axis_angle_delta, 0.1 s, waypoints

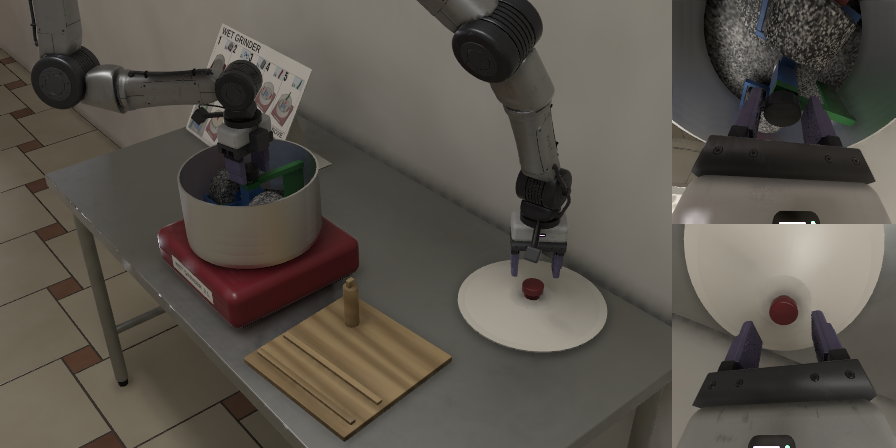R 169 -605 95, 0 -1 -100, -29 96 -1, 62. L 86 -67 234, 0 0 -100, 97 -25 0, 50. Base. Camera -1054 -811 987, 75 37 -55, 42 -91 -4

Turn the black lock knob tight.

right position: 0.0 0.0 0.1
left position: -0.1 0.0 0.0; rotation: 0.00 0.00 1.00 4.2
base: 0.0 0.0 0.0
